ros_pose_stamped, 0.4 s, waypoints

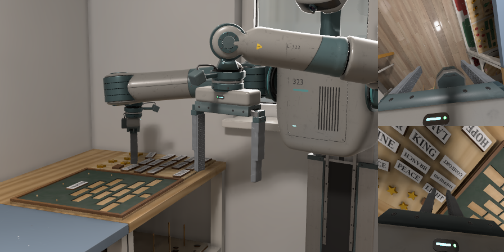R 96 -763 51, 1 0 -100, 74 67 0, 33. L 709 92 272, 0 0 -100, 0 -100 0, 128. Camera 1659 752 572, -77 -61 -18, -62 78 0
right_pose: {position: {x: 0.0958, y: -0.7630, z: 0.0508}, orientation: {x: 0.405, y: 0.914, z: 0.001, w: 0.003}}
right_gripper: {position: 0.0333}
left_pose: {position: {x: 0.7090, y: 0.0916, z: 0.2722}, orientation: {x: -1.000, y: 0.000, z: 0.001, w: 0.000}}
left_gripper: {position: 0.1280}

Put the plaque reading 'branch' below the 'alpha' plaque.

right_pose: {position: {x: -0.0271, y: -0.7642, z: 0.0401}, orientation: {x: 0.607, y: 0.795, z: 0.000, w: 0.001}}
left_pose: {position: {x: 0.7090, y: 0.0918, z: 0.2722}, orientation: {x: -1.000, y: -0.001, z: 0.001, w: 0.000}}
